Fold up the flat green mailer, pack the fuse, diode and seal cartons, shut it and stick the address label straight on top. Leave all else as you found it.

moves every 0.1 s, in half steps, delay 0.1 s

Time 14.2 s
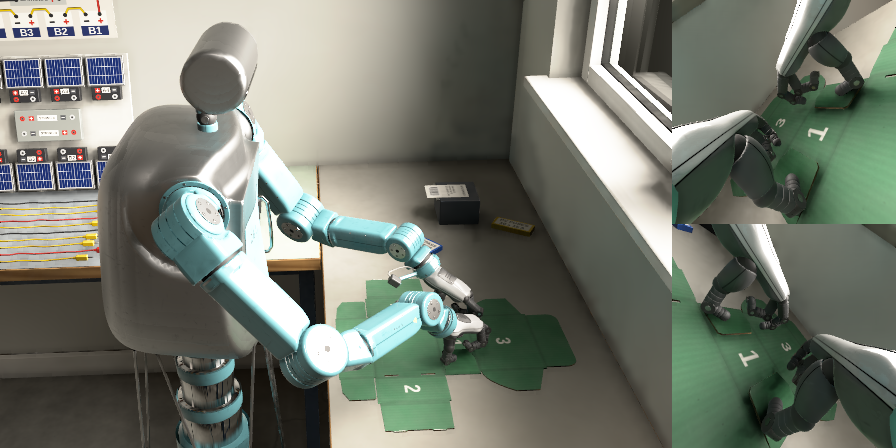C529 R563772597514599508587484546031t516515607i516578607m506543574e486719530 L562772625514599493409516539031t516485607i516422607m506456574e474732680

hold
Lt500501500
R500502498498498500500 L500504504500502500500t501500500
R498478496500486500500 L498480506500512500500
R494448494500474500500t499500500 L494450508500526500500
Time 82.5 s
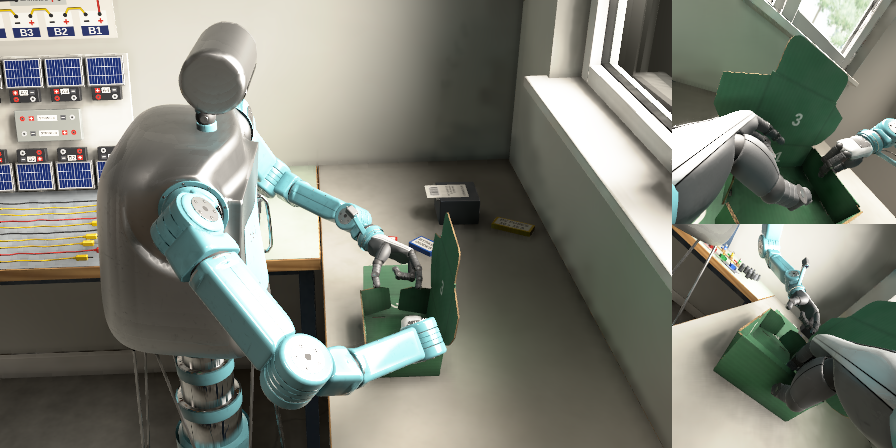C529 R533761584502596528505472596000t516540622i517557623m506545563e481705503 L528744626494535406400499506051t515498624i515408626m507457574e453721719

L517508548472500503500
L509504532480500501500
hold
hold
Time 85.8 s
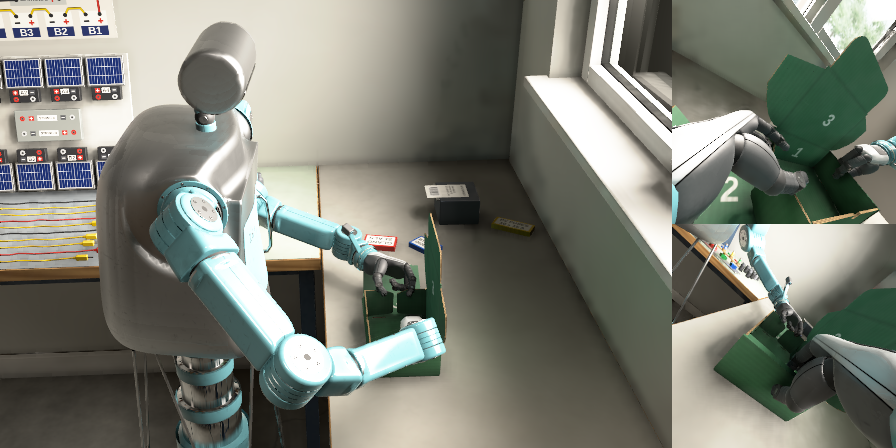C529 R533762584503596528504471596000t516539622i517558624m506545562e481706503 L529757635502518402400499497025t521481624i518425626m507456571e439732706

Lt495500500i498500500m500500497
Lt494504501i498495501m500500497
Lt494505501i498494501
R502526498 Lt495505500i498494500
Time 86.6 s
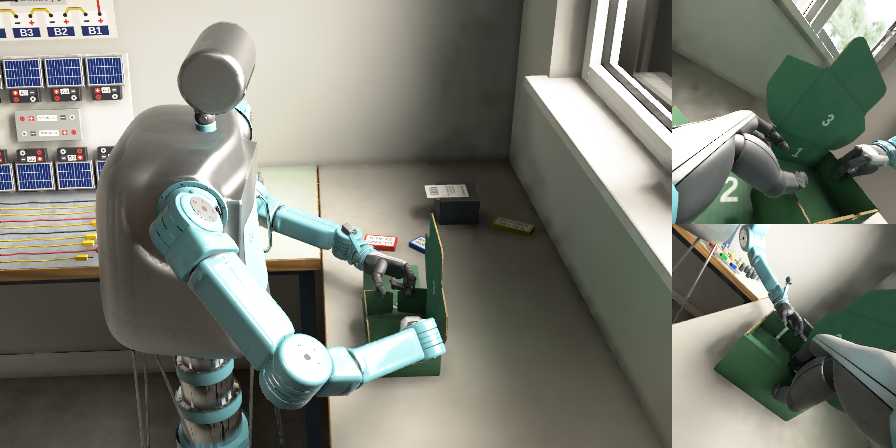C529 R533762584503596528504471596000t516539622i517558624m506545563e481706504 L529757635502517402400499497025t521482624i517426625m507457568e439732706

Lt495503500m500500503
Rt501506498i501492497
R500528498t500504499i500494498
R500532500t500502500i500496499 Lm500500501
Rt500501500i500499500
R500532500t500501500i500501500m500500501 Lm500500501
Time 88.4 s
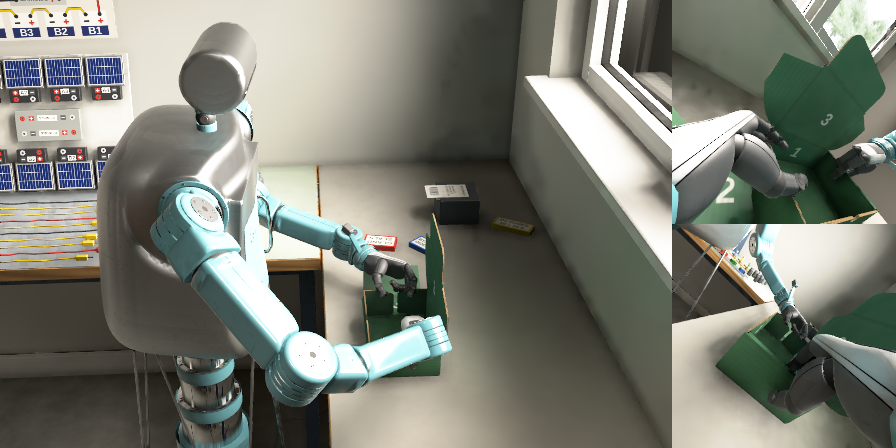C529 R533762584501596527497473596006t515529625i516559626m507542567e482706505 L529756634502518402400498497030t519484624i516422625m506457574e439732706

Rt500505499i501496498 L500488498t494505500i498495500
Rt500509498i501492496m500502504 L502478504t495511500i499490500
Rt501513497i502489495m500502501 L502470510t498511499i500491500
R496518502m500502499 L501466520t501508500i500493500
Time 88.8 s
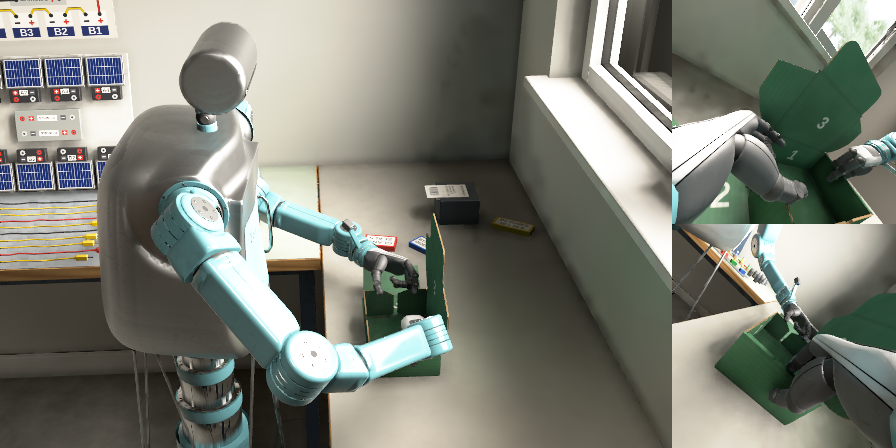C529 R533762584501596527497473596000t515534624i516556625m507543567e483706506 L529753634502518402400498497043t513493625i514413625m506457574e439731708

Rt501509497i502489496m500501498 L501468528t502503500i501498500
L501480522
Rt501510497m500500499
Rm500500499
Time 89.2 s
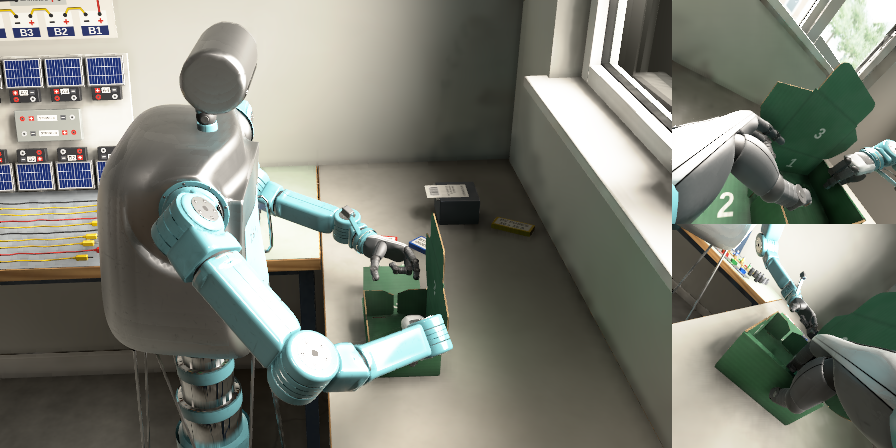C529 R533762585501596526497474596000t515534623i517554625m507545564e483706506 L529747638502518402400498497051t514498624i515409625m506457574e439727714

hold
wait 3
L500502502
hold
hold
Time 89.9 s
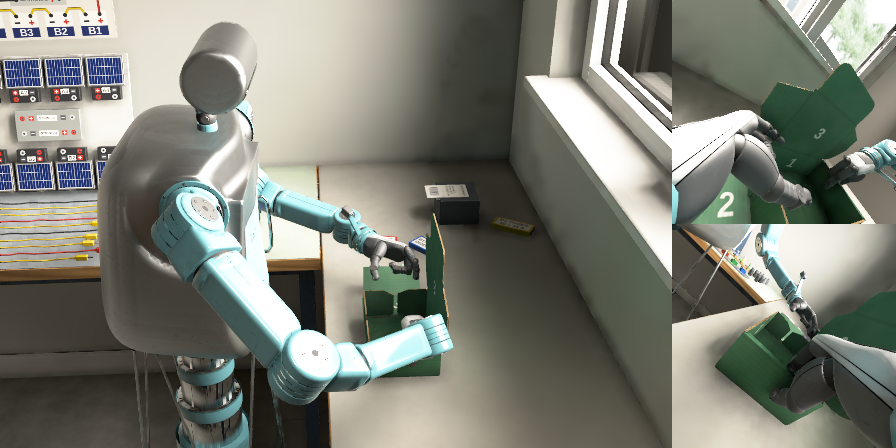C529 R533762585500597526497474596001t515534623i517554625m507546563e483706506 L528747638502517402400498497050t515498624i515409625m506457574e439727714

hold
L502504512508506492500t501495500i500505500
L503506526516514482500
L503506540521522471500i500505500
L503506546527528465500t500495500i500505500e522490513
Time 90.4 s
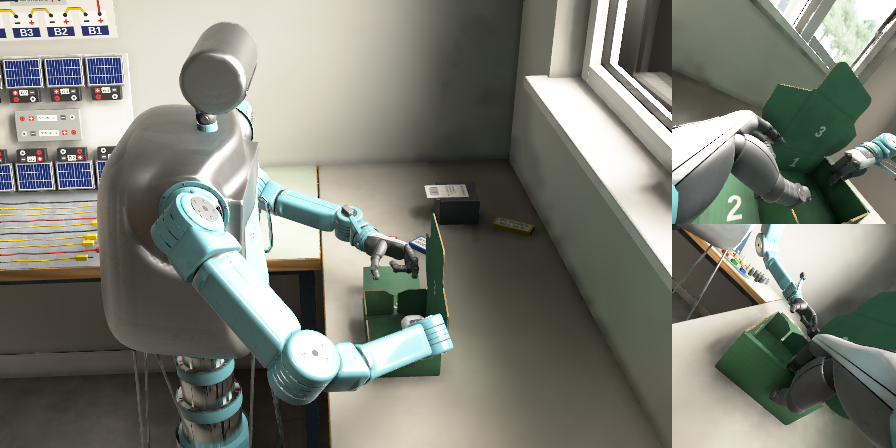C529 R533762585500597526497474596001t515534623i517554625m507546563e483706506 L528748641499523403400504502045t515495624i515413625m506457574e439727714

L503504550531530463500i500505500
L503504552531530463500t500496500i500505500
L503502550531530463500t500496500i500505500
L503500548531530463500t500496500i500505500
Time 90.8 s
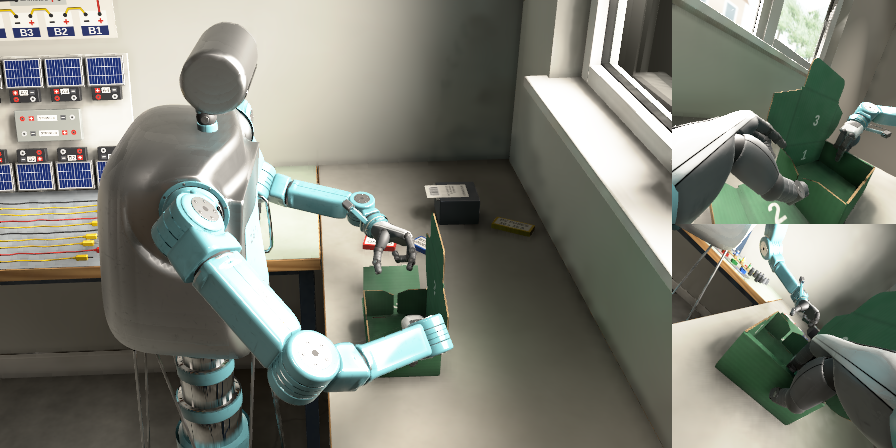C529 R533762585500597526497474596001t515534623i517554625m507546563e483706506 L528750652488545412407527526038t515491624i515418625m506457574e444725717

L503498546531532463500t500496500i500505500
L503498544529532463500t500496500i500505500
L503498544529530463500t500496500i500505500
L501496542531530463500t500496500i500505500
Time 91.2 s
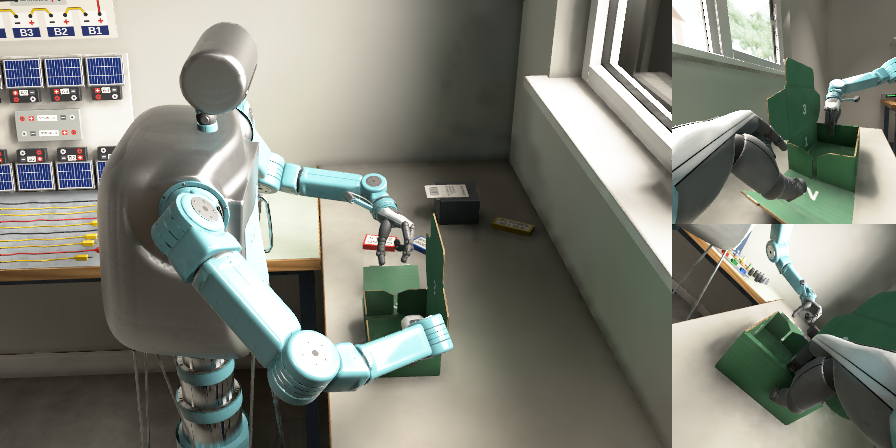C529 R533762585500597526497474596001t515534623i517554625m507546563e483706506 L529750663485567428427542554031t515486624i515424625m506457574e451721721

L499494540531530463500t500496500i500505500
L499494540531530461500t500496500i500505500
L499498538529530461500t500496500i500505500
L497506536527526461500t500496500i500505500
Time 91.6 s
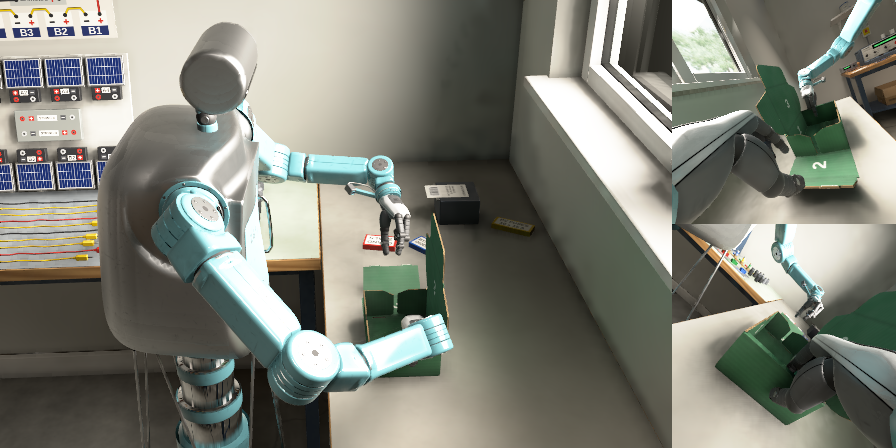C529 R533762585500597526497474596001t515534623i517554625m507546563e483706506 L529750672493585448454544577023t515482624i516429626m506457574e454716724

L495532528513512466500t500495500i499505500
L492558516495498472500t500495500i500505500
L494568498481490480500t500495500i500506500
Rt502510497i501492497 L498564484476490487500t500495500i500506500e481542460
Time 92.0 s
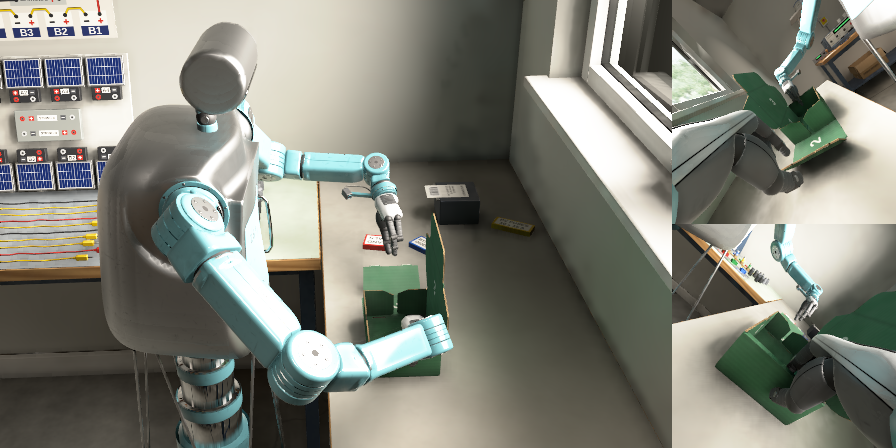C529 R533762585500597526497474596001t515534623i517554625m507546563e483706506 L528754679509590458473543586017t515477624i515434626m506457574e450717724

L501540470478494493500t500495500i500506500
L503518462484498494500t500495500i501506500
L505496460490498496500t500495500i501506500
L505486460492498498500t500495500i501506500
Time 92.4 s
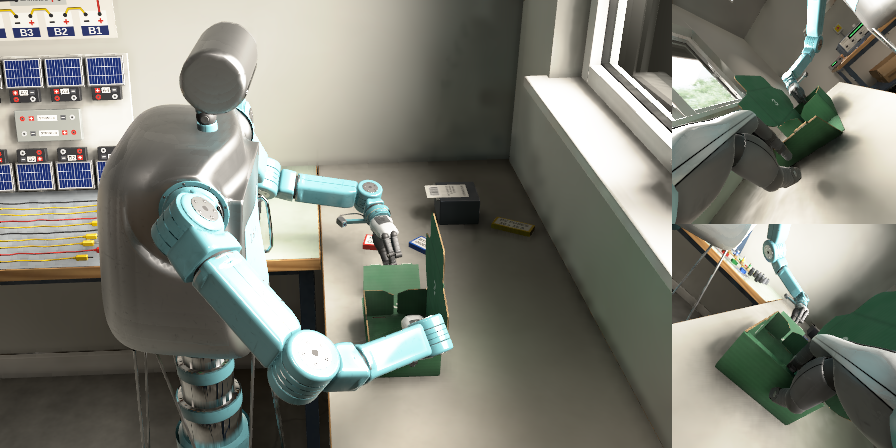C529 R533762585500597526497474596000t515534623i516554625m507546563e483706506 L528765673520580444473560576006t515471625i516442626m506457574e448724717

L503488460492500498500t499495500i500505500
L503498462492500496500t499495500
L505510470t500495500
L504520482t500495500
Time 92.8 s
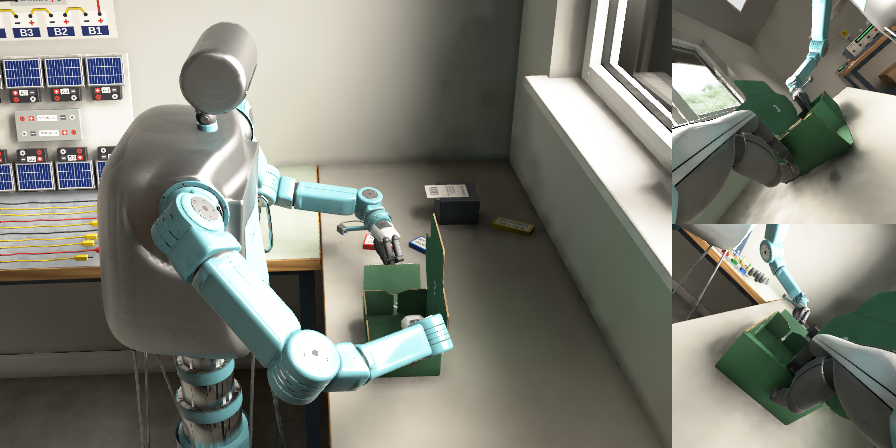C529 R533762585500597526497474596001t515534623i516554625m507546563e483706506 L529763665522577440474564572000t515466625i517449626m506457574e447727713

L502526492498502500500t500494500
L500528496t500494499
L500524498i500503499
L500518500t501495498i501504499m501500498
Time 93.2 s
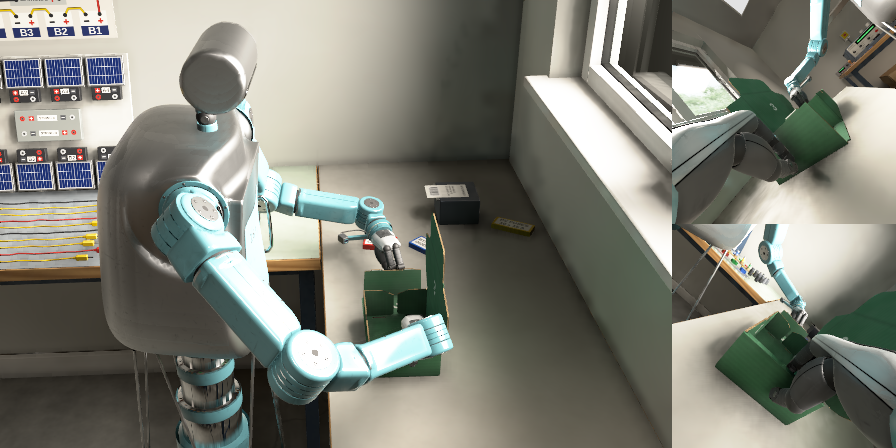C529 R533762585500597526497474597001t515534623i516554625m507546563e483706506 L530767662522575438475566571000t515461625i517450625m506457574e449729710

L502506498m501500497
L502490494
L502480490500502500500m500500497
L500474488498504500500i500501500
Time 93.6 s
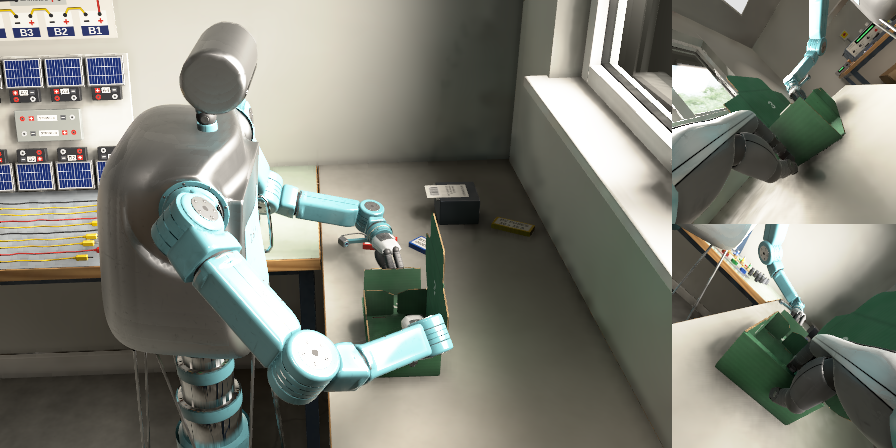C529 R533762585500597526497474597001t515534623i516554625m507546563e483706506 L530769662522575438475566571000t515462625i517451625m507457572e449729709

L502468484496508500500i500499500m500500499
L501464480494512498500t500495498m500500501
L503466478494516498500t500500499i499493502m500500502
L503470476494518500500t500510500i498481503m500500503
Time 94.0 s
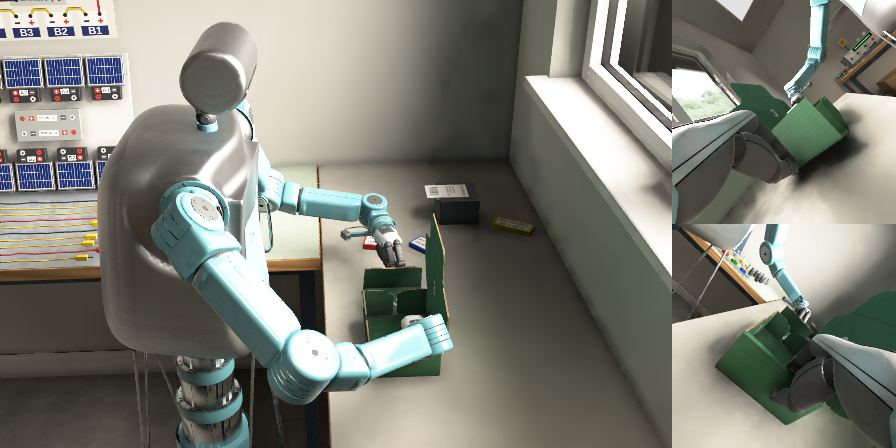C529 R533762585501597526497474597001t515534623i516554625m507546563e483706506 L530762659519574435479568571000t515463625i518453624m507457570e450729710

L503474472494520500500t500516499i498475502m500500504
L503476466496520498500i498474501
L505480460498518500500i498475498
L507482454500518500500i499484496e538496487
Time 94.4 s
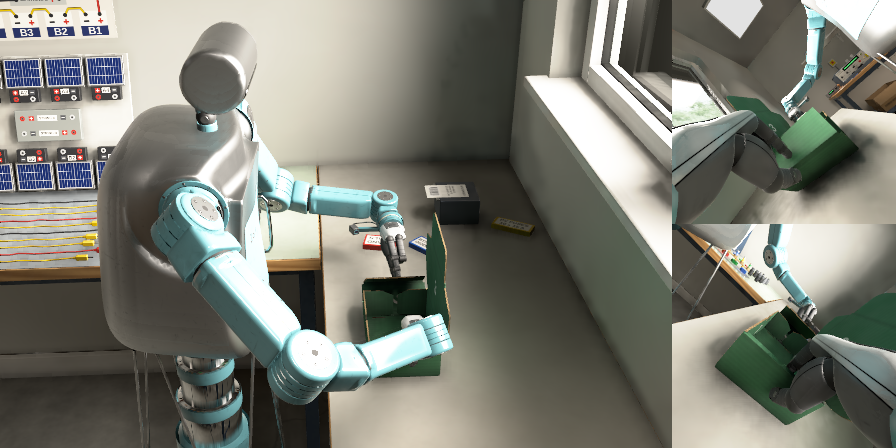C529 R533762585501597526497474597001t515534623i516554625m507546563e483706506 L530756654512571431488570570011t515473624i516438627m507457573e457728709

L507488450500516500500i499491496e534496485
L505494450500512500500t501497501i500500499
L503498456506506502500t500499501i500503502
L501502462510500502500t501499500i501506502
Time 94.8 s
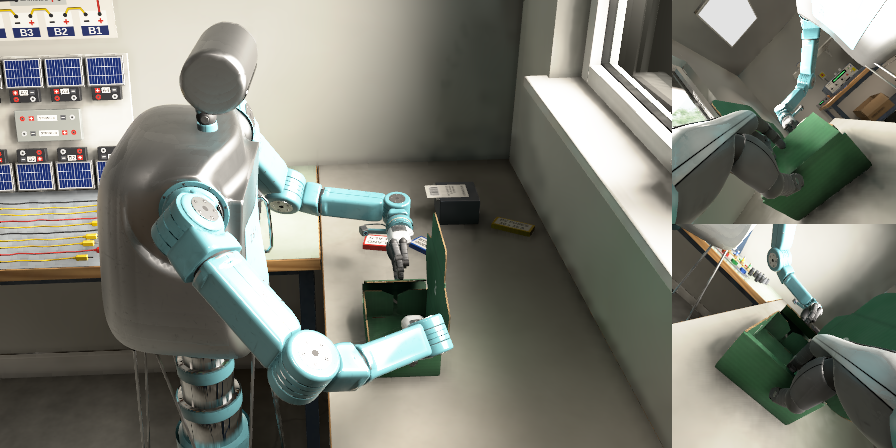C529 R533762585500597526497474597001t515534623i516554625m507546563e483706506 L531753644503571430497571571028t515480624i515419623m507457574e464728705

L501502478
L502502492502500500500i500505501
Lt500501500i500504500
Li500505500
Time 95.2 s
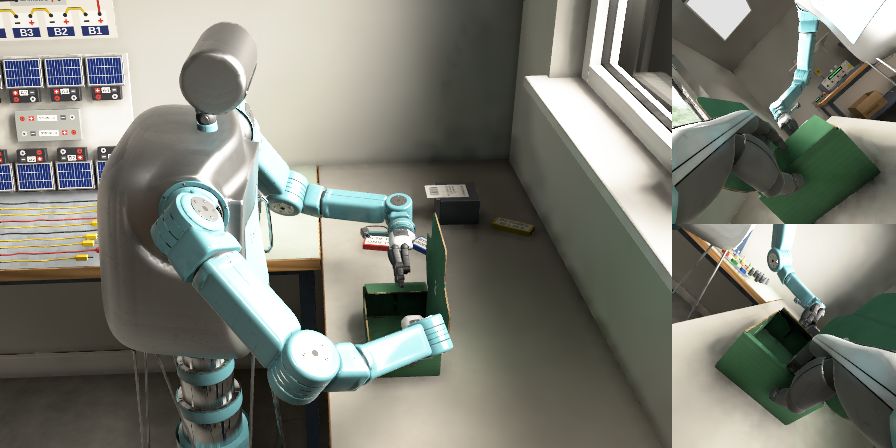C529 R533762585501597526497474596001t515534623i516554625m507546563e483706506 L531753638502574433497567574025t515480624i515423625m507457574e465728704

Lt500499500i500502499
Lt501494499i501507499m500500498
Lt501493499
L500504494504500500500m500500497
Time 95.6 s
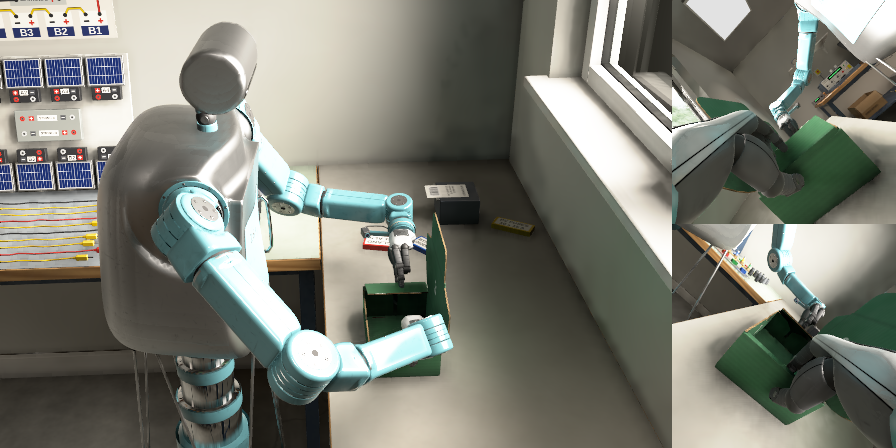C529 R533762585501597526497474596001t515534623i516554625m507546563e483706506 L531753638502574433498567574024t515480624i515426625m507457574e465728704

L500506484512500500500t500495500i500505500
L500508482516500500500t500495500
L500512486518500502500i500505499
L502516490520500501500t501496500i501506499
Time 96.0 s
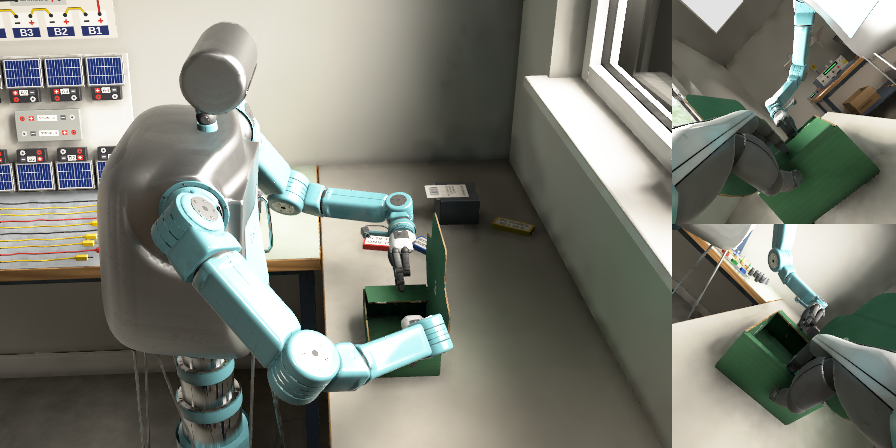C529 R533762585501597526497474596001t515534623i516554625m507546563e483706506 L531754636502579438498562579017t515475624i515430625m507457571e466727704

L502518490524500501500
L500518488528500501500m500500499
L500518488534500501500
L500518486536500501500t501496499i500502500
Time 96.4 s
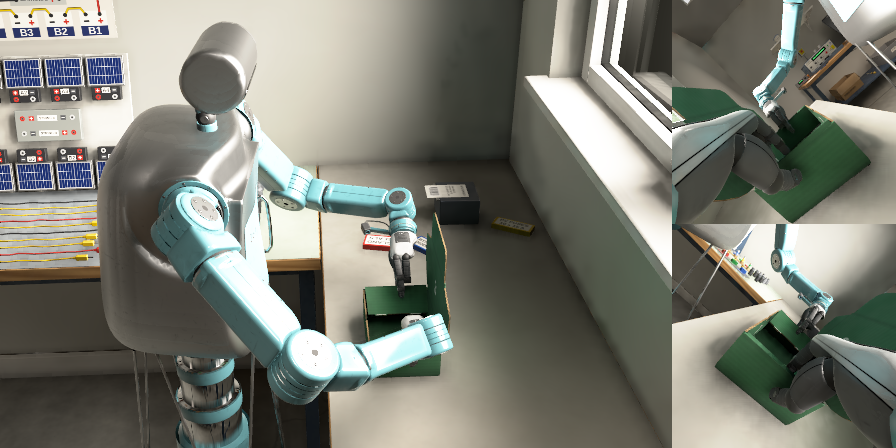C529 R533762585501597526497474597001t515534623i516554625m507546563e483706506 L531757635502588453497547588014t515474624i516433625m507457571e468725706

L500520486538500503500
L500518488538500503500t500495499
L500518490536500501500m500500499
L500518490536500501500t501493499i500503499
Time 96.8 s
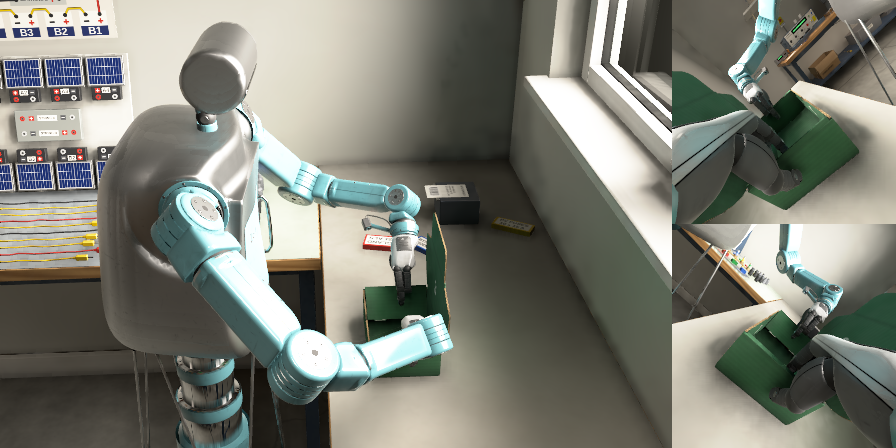C529 R533762585501597526497474597001t515534623i516554625m507546563e483706506 L531759634501597476497524597014t516475624i516434625m507457570e474722706

L500518490538500503500t501491499i500505499
L500516492536500501500t501489498i500506499
L500516494532500501500t501488498i500505499
Rt502511497 L500518496528500501500t501487497i500505499m500499499
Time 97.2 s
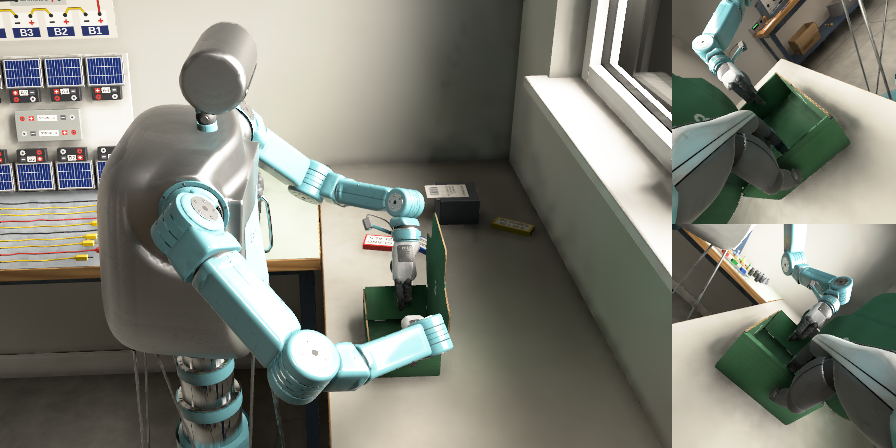C529 R533762585501597526497474597001t515534623i516554625m507546563e483706506 L531762634500600506496494600012t516474624i516437624m507457569e481719702

L500520500524500501500t501486497i501505499
L500522502518502502500t501485496i501505499
L498522506512500502500t501483496i501506499
L498520506506500502500t501483495i500506499m500500499
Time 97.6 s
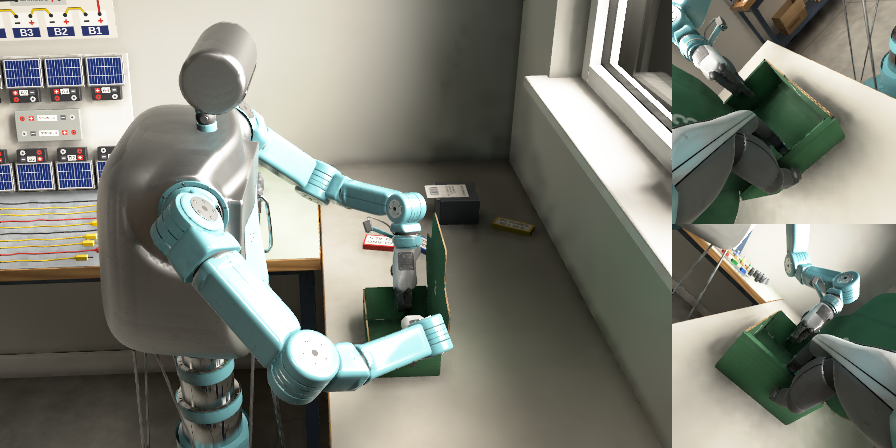C529 R533762585501597526497474596000t515534623i516554625m507546563e483706506 L531764634500597523497477597008t516472624i516441623m507456568e485718698

L498516506t502483495i501507498
Lt502482495i501508498
L498514502
Lt502481494i501509497m500500499
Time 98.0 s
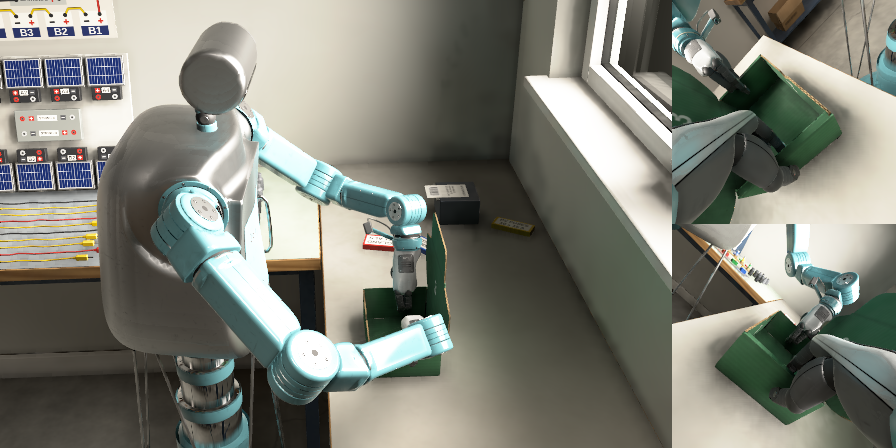C529 R533762585501597526497474596000t515534623i516554625m507546563e483706506 L531765635500597526497474597004t516468623i517443623m507456567e485718698

Lt502480493i502510497
hold
Lt503478492i502511496m500500499
Li502512495
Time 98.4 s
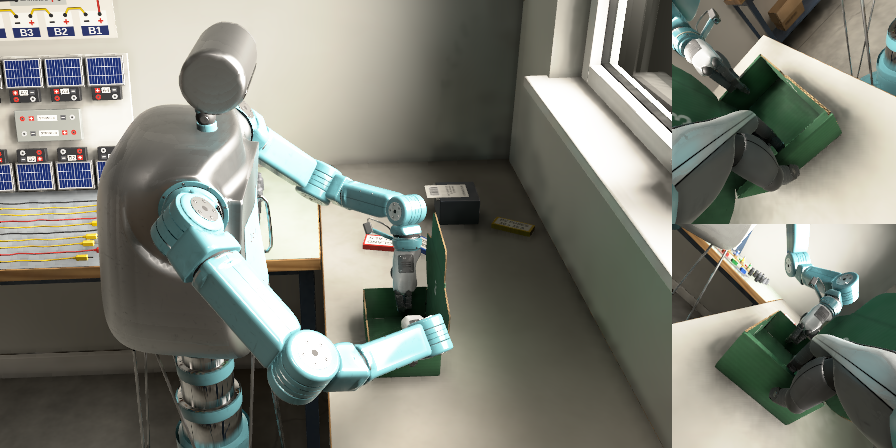C529 R533762585501597526497474596000t515534623i516554625m507546563e483706506 L531765635500597526497474597002t516467623i517444623m507456567e485718698

Lt503477491i502513495m500500499
Lt502481493i501511496
L498510500t500493498i500504499
L498506500t500501500i500499500
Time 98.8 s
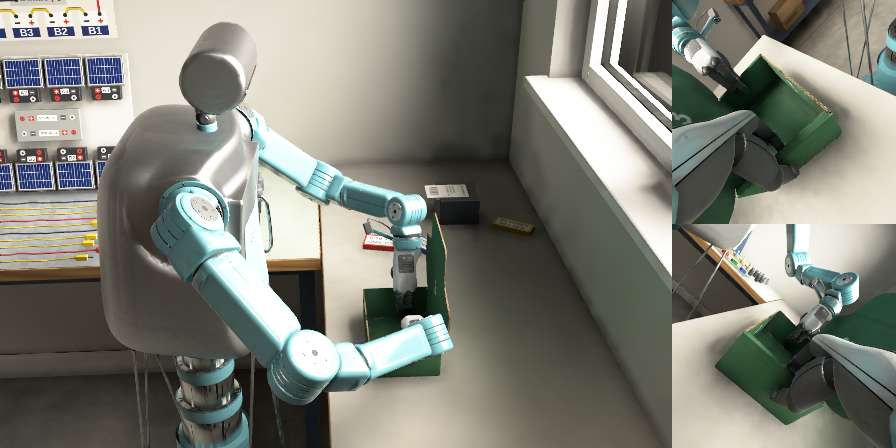C529 R533762585501597526497474596000t515534623i516554625m507546563e483706506 L531765636500597526497474597002t516467623i517444623m507456566e485718698

L498502502496500502500t500501500i500499500m500500501
L498496504488500502500t500499500i500501500
L500490504480500501500t500499500i500501500
L500488506476500499500t501500500i501500500
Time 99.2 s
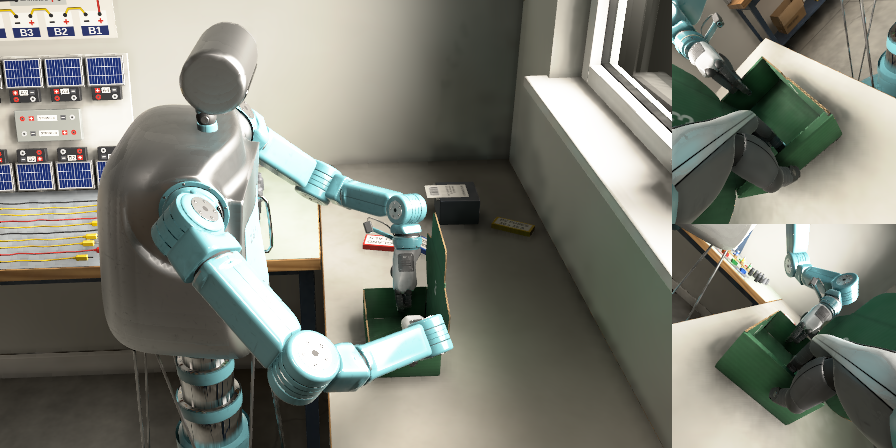C529 R533762585500597526497474596000t515534623i516554625m507546563e483706506 L531765635499598522497478598006t515470624i516442623m507456566e484718699

L500486508470500499500t501500499i501500499
L500486510464500501500t501497499i501502499m500501499
L502488510462500499500t500495499
L502492512462500499500t500495499i499496501m499502506
